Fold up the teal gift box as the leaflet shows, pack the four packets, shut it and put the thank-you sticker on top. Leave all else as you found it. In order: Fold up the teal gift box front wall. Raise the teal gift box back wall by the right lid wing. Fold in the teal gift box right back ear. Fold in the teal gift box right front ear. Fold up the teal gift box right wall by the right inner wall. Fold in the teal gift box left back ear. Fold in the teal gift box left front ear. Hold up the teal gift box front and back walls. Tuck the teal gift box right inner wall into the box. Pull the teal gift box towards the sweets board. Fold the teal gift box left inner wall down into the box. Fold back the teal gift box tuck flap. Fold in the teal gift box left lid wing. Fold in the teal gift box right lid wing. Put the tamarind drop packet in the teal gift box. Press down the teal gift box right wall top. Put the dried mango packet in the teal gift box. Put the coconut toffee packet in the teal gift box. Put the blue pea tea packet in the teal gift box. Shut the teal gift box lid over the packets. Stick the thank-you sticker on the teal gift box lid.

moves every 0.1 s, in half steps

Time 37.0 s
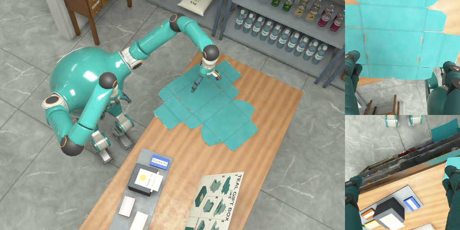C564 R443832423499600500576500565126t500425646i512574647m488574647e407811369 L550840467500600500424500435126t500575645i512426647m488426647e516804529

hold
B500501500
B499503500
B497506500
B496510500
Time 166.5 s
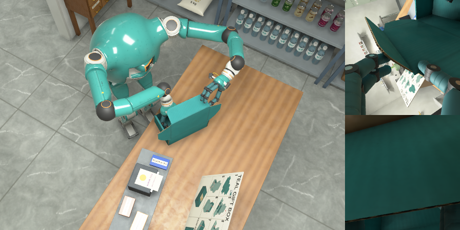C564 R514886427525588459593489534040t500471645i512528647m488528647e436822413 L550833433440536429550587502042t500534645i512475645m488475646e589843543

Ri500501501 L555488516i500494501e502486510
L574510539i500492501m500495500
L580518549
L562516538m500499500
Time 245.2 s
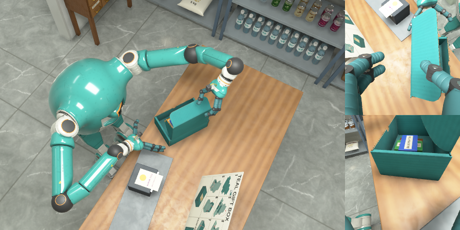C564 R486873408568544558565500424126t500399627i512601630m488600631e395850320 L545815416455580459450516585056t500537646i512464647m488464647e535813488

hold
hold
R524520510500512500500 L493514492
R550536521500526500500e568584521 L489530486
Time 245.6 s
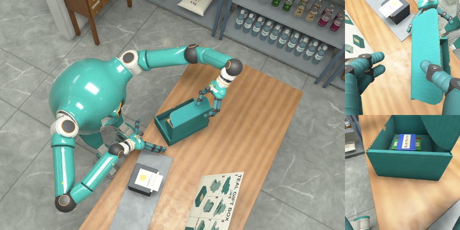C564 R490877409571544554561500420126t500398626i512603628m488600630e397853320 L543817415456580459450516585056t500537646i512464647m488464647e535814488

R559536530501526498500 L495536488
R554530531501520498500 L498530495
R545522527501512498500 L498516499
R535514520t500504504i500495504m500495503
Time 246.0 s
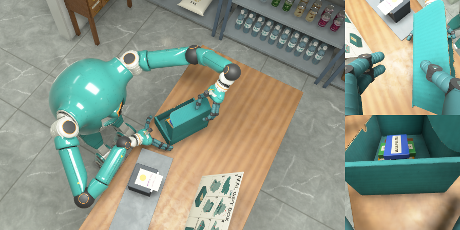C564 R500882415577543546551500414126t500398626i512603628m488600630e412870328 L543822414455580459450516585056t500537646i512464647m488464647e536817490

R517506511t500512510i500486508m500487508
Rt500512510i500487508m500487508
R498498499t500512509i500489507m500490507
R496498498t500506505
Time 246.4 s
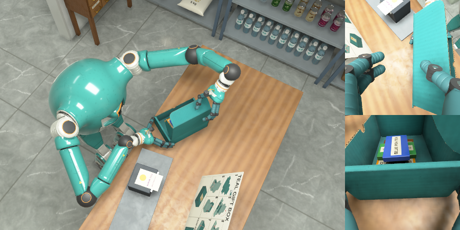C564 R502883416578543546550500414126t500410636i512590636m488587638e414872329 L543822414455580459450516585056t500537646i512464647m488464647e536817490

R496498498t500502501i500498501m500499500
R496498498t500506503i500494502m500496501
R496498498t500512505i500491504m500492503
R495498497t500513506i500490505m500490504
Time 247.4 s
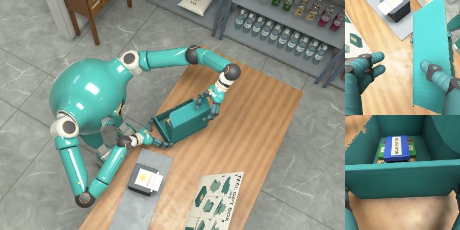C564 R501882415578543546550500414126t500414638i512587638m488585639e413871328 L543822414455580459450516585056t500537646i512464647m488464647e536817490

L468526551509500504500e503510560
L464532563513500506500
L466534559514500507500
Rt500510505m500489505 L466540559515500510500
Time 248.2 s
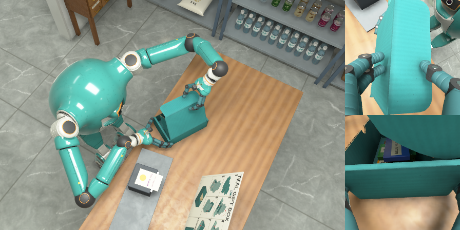C564 R500882415578543546550500414126t500414638i512586638m488584640e413871328 L530838436448581474449495586055t500536645i512464647m488464647e535824515

L487552527500500500500t500498500i500503500
L489544521485500490500t500494499i500504499m500505499
L492534516471500483500t500493499i500504499
L494530513463500479500
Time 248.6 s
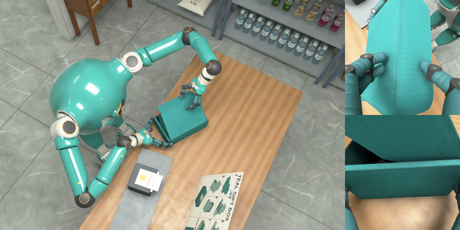C564 R500882415578543546550500414126t500414638i512586638m488584640e413871328 L526849442452581466450506586053t500536645i512467646m488465646e530825528

L495530511458500477500t500494499i500502500m500505500
Rt500509505i500493504m500488506 L496528509456500476500t500494499i500502500
L496528507460500478500t500494499i500502500m500504500
L497526505463500479500i500502500
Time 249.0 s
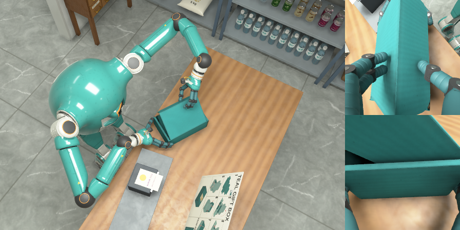C564 R500882415578543545550500414126t500413638i512587638m488585640e413871328 L525854443464576445453536581047t500533645i512469646m488468646e516818545

L498524504466500483500
L499526506471498486500
L498526508478498487500t500497500
L497524505481500488500m500502500
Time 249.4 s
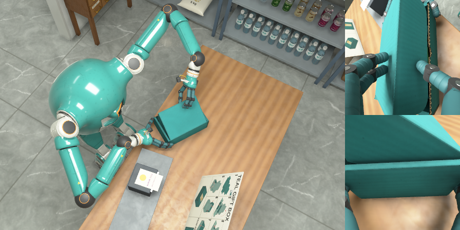C564 R500882415578543545550500413126t500414638i512587638m488585640e413871328 L524860445474565428460560569044t500531644i512471646m488469646e504812552

L498522504484500492500t500496500i500502500m500504500
Rt500508504m500486506 L498518504487500494500
L498514504491500496500
L500510500495500497500t500496500i500502500m500505500
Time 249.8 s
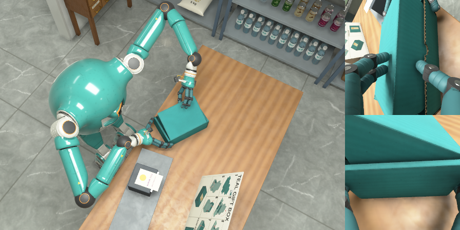C564 R501882415578543545550500413126t500413638i512587638m488585640e413871328 L524863446477559423463568563042t500530645i512472646m488469646e501811555

hold
Lm500506499
hold
L502500496502500501500m500504500
L501498498515502510500t500499500m500501500
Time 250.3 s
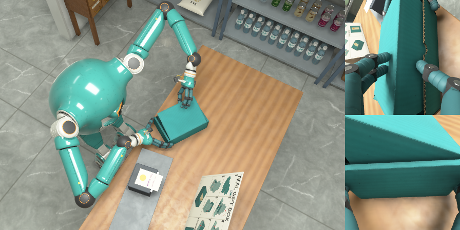C564 R501882415578543545550500413126t500413638i512587638m488585640e413871328 L524864446477559423464568563042t500530645i512474646m488470646e501811555

L500498500529502517500t500501500i500499500m500499500
L499504502537502521500t500503500i500497500m500498500
L496508507537500521500t500501500i500499500m500500501
L496508509540500522500t500502500i500499500m500499500
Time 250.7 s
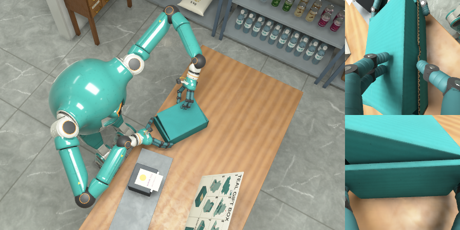C564 R500882415578543545550500413126t500413638i512587638m488584640e413871328 L523864447468570437457549576045t500531645i512472646m488467646e508814550

L496506507546500525500t500504500i500496500m500497500
L498502504551500528500t500505500i500493500m500496499
L501500503551500528500i500493500e573552431
L499504502534500517500m500499500
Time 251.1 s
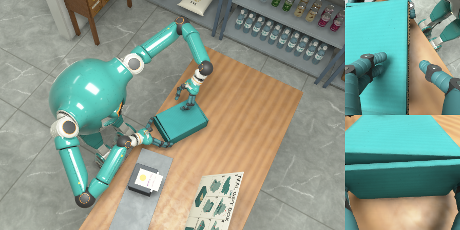C564 R500882415578543545550500414126t500412637i512586638m488584640e413871328 L522866449453580463451512586053t500535645i512468646m488462646e523825539

L497510501
Ri500495502 L496514503i500499501
L499512502m500502500
hold
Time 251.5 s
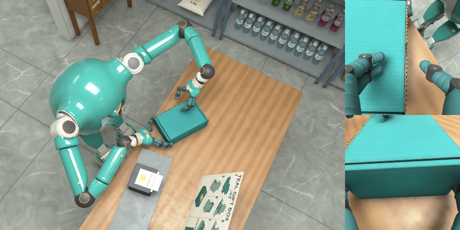C564 R500882415578543545550500414126t500412637i512585638m488583641e413871328 L522868450449581471450501587057t500536645i512464647m488461646e525826537

Lt500501500
Lm500502501
Lm500503501
hold
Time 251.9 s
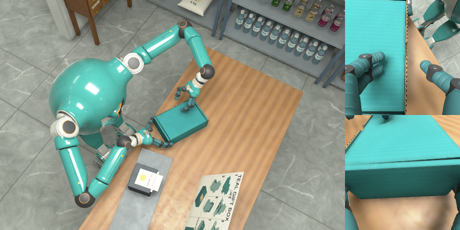C564 R500882415578543545550500414126t500412637i512585638m488583640e413871328 L522868450449581471451501587057t500537645i512464647m488462647e525826537

hold
hold
hold
hold
Lm500501499e499494497
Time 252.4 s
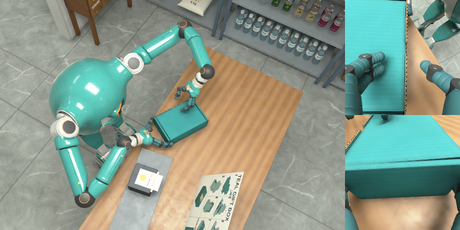C564 R500882415578543545550500414126t500412637i512585638m488583640e413871328 L522868450449581471451501587056t500537645i512464647m488464647e525826537

Le497486496
L500500500502500501500
Lm500499500e497482496
Lm500499500
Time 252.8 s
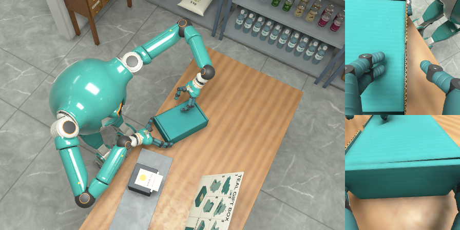C564 R500882415578543545550500414126t500412637i512585638m488583640e413871328 L522868450449581471451500587056t500537645i512464647m488464646e524823536

Le495484502
hold
Le496486500
Ri500496502m500486506
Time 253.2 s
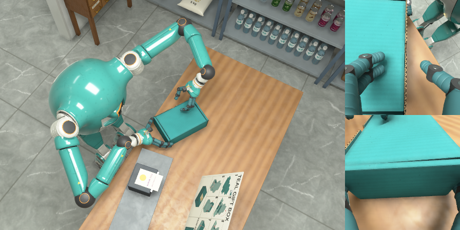C564 R500882415578543545550500414126t500412637i512585638m488583640e413871328 L522868450449581471451500587056t500537645i512464647m488464646e524820536

Le496488500
hold
Le496486498
hold
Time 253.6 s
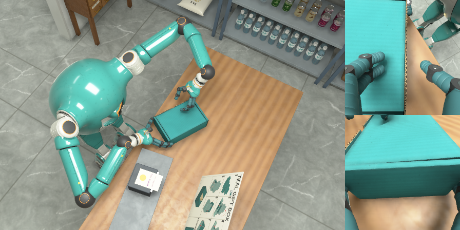C564 R500882415578543545550500414126t500412637i512585638m488583641e413871328 L522868450449581471451500587056t500537645i512464647m488464646e523818536

L498500499e496486498
L498502499499500502500e495482497
Le495482497
hold
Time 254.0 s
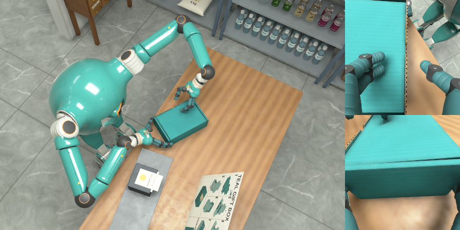C564 R500882415578543545550500414126t500412637i512585638m488583641e413871328 L521868450449581471451500587056t500537645i512464647m488464646e522814536

Le496488498
Le494478495
hold
Le496482496
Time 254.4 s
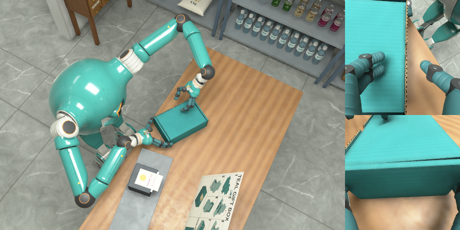C564 R500882415578543545550500414126t500412637i512585638m488583641e413871328 L521868450449581471451500587056t500537645i512464647m488464646e521811535

hold
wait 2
Ri500497502
hold
R500500500t500507503i500498501m500490504 L499492497498502499500t500495501i500505500m500505501
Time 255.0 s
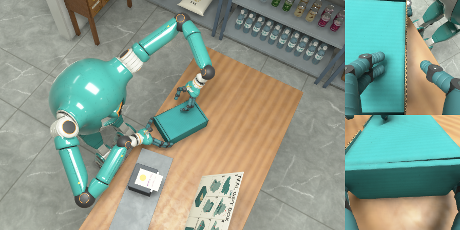C564 R500882415578543545550500414126t500412637i512586638m488583641e413871328 L521868450449581471451500587056t500537645i512464647m488464646e521810534

R498500499500502500500t500502501i500499500m500497501 L498458490496504498500t500488501i500512500m500512501
R494500499t500499499i500500499m500501499 L495432475490510497500t500488500i500512500m500512500e504498491
R494500499t500498499i500502499m500502499 L488450445476524495500t500489500i500511500m500512500e516500472
R496502498 L481482417462536490500t500495499i500504499m500504499e526500453
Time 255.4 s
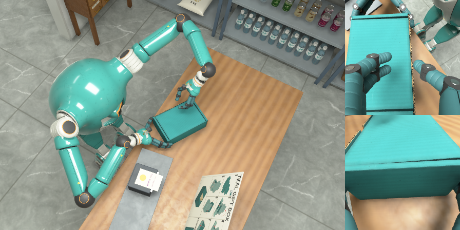C564 R500882415578543545550500413126t500410636i512587637m488585639e412871328 L520858444448579468459510591032t500525646i512476647m488476647e522809531

R497500496t500498498i500503498m500502498 L479498404456538489500t500496500i500504500m500504500e529498443
R494492495499498502500t500491493i500510495m500512493 L479500404456538489500t500495499i500504499m500504499e527500442
R481464488499490502500t500487488i500512493m500516490e483442476 L479498404455538487500t500491497i500508498m500508498
R469438478497482501500t500503503i500496503m500495504e462400463 L480498402454536484500t500501500i500501500m500501500
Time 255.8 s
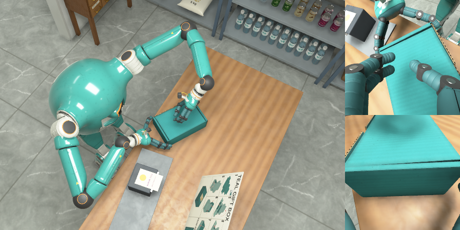C564 R498881414577544546551500414126t500405631i512594634m488592635e411866326 L516857425445574461485538592022t500520645i512481646m488480646e529808518

R462432454485478504500t500511509i500488507m500490506e445370463 L480498402454534484500t500503501i500498501e526520439
R460442437470478505500t500511509m500490505e433362473 L477500403453534483500e531544437
R452452431462476505500t500513509i500490507m500493504 L480500405453532483500e531556437
R443456431458474508500t500512508i500490507m500488508 L480498405454530481500e527558433
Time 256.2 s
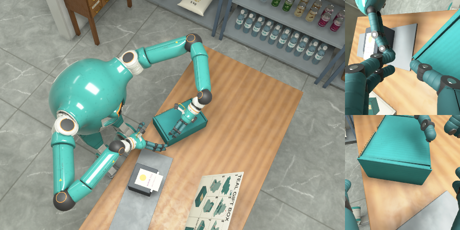C564 R489866402568554549565486425126t500413638i512585640m488585639e396838320 L511857401442565451518569570023t500521645i512480647m488480646e535815504

R433460433457472510500t500511507i500489507m500489507 L479500404454530479500e522562428
R428464435455468509500t500511504i500487504m500487505 L480498402453530478500
R426466438456466512500t500510502i500487502m500486502 L480498402451528478500
R426468438458466512500i500488501m500489501 L479500404451526478500
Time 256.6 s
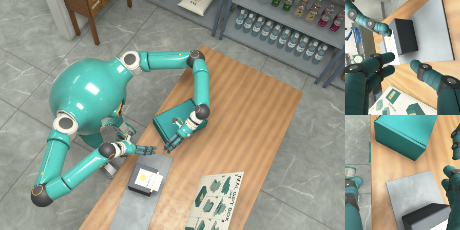C564 R473857387555573541580469448124t500428645i512569647m488569647e380825321 L507856379440556444544582536023t500521645i512480647m488480646e539827487

R428468439462464512500i500488500m500489500 L478498406454524477500e495536426
R427468436463462515500t500502500i500489500m500489500 L480498414457522478500e490530430
R429470433465462516500t500509500i500489500m500489500 L488500447473512487500
R431472432470462516500t500510500i500489500m500489500
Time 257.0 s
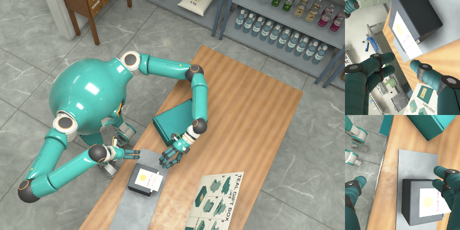C564 R459851375541585533591466476108t500432646i512556647m488557647e370820324 L503856363438549439558581505023t500521645i512480647m488480646e537834473

R432472430471464517500t500510500i500488500m500489500
R441476435474468516500t500509500i500489500m500489500
R467488459486480511500t500509500i500488500m500489500
R488498483t500509500i500488500m500488500
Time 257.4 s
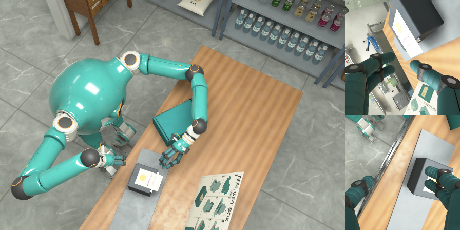C564 R445846361525594524596473507078t500447646i512541647m488542647e365818326 L503856362439548438559581504023t500521645i512480647m488480646e537834473

Rt500510500i500488500m500488500
Rt500510500i500488500m500488500
Rt500510500i500488500m500488500
Rt500510500i500487500m500487500
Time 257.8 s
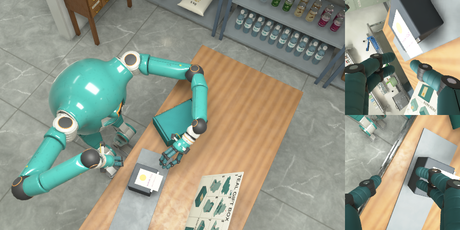C564 R445846361524594524596474507055t500457646i512529647m488530647e365818326 L503856362439548438559581504023t500521645i512480647m488480646e537834474

Rt500512500i500488500m500487500
Rt500512500i500494500m500494500
Rt500513499i500496499m500495499
Rt500513500i500498500
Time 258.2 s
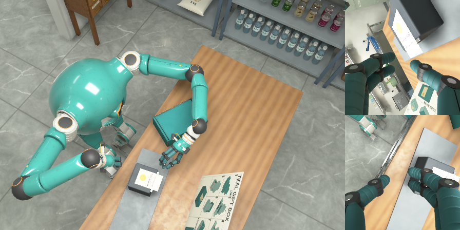C564 R445846361524594523596474507029t500471646i512517647m488518647e365819326 L503856362439548438559581504023t500521645i512480647m488480646e537834474

Rt500502499i500497499m500497499
Rt500504498i500494498m500494498
Rt500505500i500499500m500499500
Rt500505500i500499500m500499500 L499512497501500503500
